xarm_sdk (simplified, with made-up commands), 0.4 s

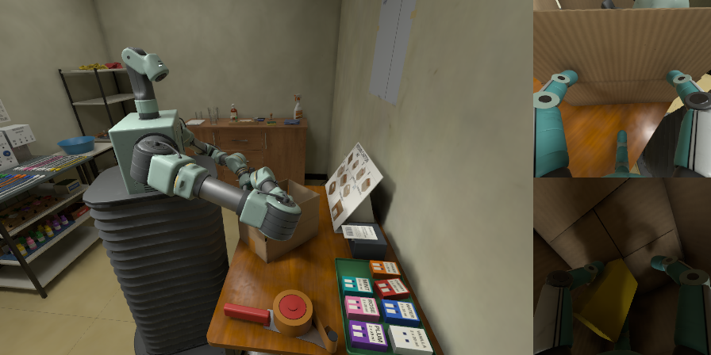R 368 -129 41, 0 0 -100, -64 -77 0, 70, tips 0 -38 148, 47 27 147, -32 20 148. L 382 3 101, 26 -81 -53, -74 -52 43, 135, tips 0 75 147, 66 -38 146, -65 -38 147. Base. Camera 182 -881 662, 23 87 -44, 96 -27 -3
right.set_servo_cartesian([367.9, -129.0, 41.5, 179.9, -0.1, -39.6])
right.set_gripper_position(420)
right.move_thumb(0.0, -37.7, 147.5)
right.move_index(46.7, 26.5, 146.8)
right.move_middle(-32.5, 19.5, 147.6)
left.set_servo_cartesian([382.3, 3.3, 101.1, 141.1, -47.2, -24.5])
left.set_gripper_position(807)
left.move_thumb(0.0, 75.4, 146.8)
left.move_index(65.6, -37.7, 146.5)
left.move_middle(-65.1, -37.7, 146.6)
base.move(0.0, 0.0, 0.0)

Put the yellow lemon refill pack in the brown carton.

right.set_servo_cartesian([374.9, -147.3, 44.0, 179.9, 0.0, -39.6])
right.set_gripper_position(330)
right.move_thumb(0.0, -33.4, 147.3)
right.move_index(47.0, 26.8, 146.8)
right.move_middle(-28.3, 14.1, 146.3)
left.set_servo_cartesian([382.4, 3.1, 101.0, 141.2, -47.2, -24.5])
left.set_gripper_position(811)
left.move_thumb(0.0, 75.5, 146.8)
left.move_index(66.0, -38.4, 146.8)
left.move_middle(-65.4, -38.0, 146.4)
base.move(0.1, 0.0, 0.0)
